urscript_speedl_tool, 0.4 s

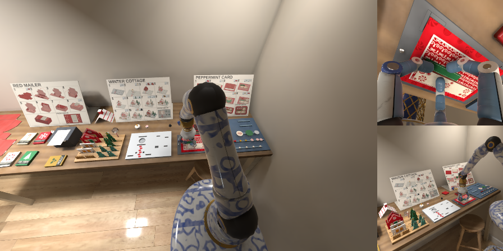R 4 714 473, 6 100 1, 99 -6 13, 26, tips 0 -21 132, 18 10 132, -19 11 133. Base. Head -5 49. Camera 726, 0 76 65, 100 0 0

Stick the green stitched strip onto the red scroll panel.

speedl(in_tool([0.001, 0.003, -0.017, 0.00, 0.00, 0.00]), a=5)
rq_move(204)
set_thumb([0.000, 0.000, 0.000])
set_index([0.000, 0.000, 0.000])
set_middle([0.003, -0.001, -0.001])
set_base([0.000, 0.000, 0.000])
set_head([0.00, 0.00])
